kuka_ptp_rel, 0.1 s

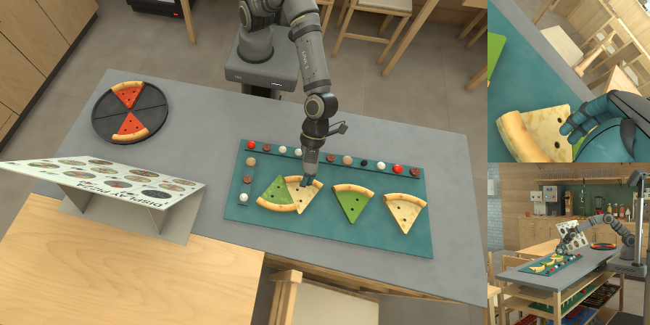R joints -39 37 -10 82 -24 30 48, 567 267 64, 0 0 -100, 100 5 0, 34, tips 13 16 105, 18 62 105, 4 62 105. Torso joints 464. Base. Camera 880 163 763, -40 -11 -91, -24 97 -1

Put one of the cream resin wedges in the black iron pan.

PTP_REL {A1 -0.33, A2 0.71, A3 -0.45, A4 0.61, A5 -0.32, A6 -1.21, A7 0.76}
GRIP(26.8)
SET_thumb({thumb_x -0.1, thumb_y 6.9, thumb_z 0.0})
SET_index({index_x 0.0, index_y -5.1, index_z 0.0})
SET_middle({middle_x 0.0, middle_y -5.1, middle_z 0.0})
